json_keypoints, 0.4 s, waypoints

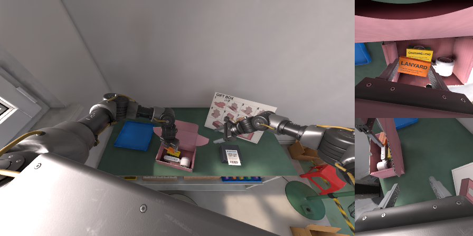R 566 -104 963, -3 62 -79, 100 4 0, 78. L 435 164 893, 0 0 -100, -24 -97 0, 73. Base. Camera 124 21 1625, 60 18 -78, 29 -96 0
{"right": {"points": [569.8, -178.2, 1057.7, 517.1, -106.4, 963.5, 615.3, -102.2, 963.1]}, "left": {"points": [435.6, 164.1, 1013.0, 424.2, 118.6, 893.1, 446.7, 208.9, 892.8]}, "base": [0.0, 0.0, 0.000]}

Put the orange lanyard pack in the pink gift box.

{"right": {"points": [569.4, -177.7, 1057.9, 516.7, -105.9, 963.6, 614.9, -101.7, 963.2]}, "left": {"points": [436.9, 144.8, 1007.8, 426.6, 103.0, 888.0, 447.2, 185.4, 887.6]}}
